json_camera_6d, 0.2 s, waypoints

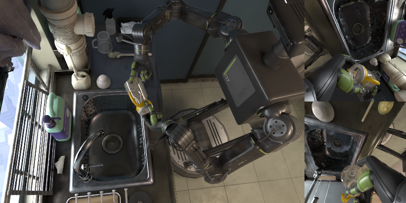R -75 -72 949, -22 94 -27, 24 32 92, 71, tips 15 2 126, 23 90 128, 6 85 125, -10 43 56, -22 41 51. L -26 29 894, -50 -76 41, 12 -53 -84, 58, tips 14 -12 124, 24 -85 125, 6 -84 125, -10 -43 56, -22 -41 51. Base. Camera 1015, 10 -43 -89
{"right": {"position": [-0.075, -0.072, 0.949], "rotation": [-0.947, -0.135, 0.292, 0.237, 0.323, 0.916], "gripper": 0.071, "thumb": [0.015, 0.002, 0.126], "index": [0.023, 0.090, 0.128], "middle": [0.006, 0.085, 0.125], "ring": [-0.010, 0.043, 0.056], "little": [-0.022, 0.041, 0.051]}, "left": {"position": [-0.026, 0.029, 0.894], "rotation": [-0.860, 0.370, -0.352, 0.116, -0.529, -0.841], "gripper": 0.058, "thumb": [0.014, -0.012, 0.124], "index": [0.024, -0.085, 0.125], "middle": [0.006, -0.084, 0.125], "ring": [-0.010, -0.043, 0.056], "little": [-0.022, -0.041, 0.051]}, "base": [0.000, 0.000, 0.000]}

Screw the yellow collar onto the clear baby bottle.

{"right": {"position": [-0.075, -0.073, 0.949], "rotation": [-0.946, -0.142, 0.290, 0.234, 0.320, 0.918], "gripper": 0.056, "thumb": [0.015, 0.031, 0.125], "index": [0.023, 0.083, 0.128], "middle": [0.005, 0.061, 0.120], "ring": [-0.010, 0.042, 0.056], "little": [-0.021, 0.040, 0.053]}, "left": {"position": [-0.026, 0.028, 0.894], "rotation": [-0.854, 0.380, -0.354, 0.118, -0.521, -0.845], "gripper": 0.043, "thumb": [0.018, -0.048, 0.116], "index": [0.022, -0.065, 0.123], "middle": [0.006, -0.065, 0.121], "ring": [-0.010, -0.043, 0.055], "little": [-0.021, -0.041, 0.051]}, "base": [0.000, -0.001, 0.000]}
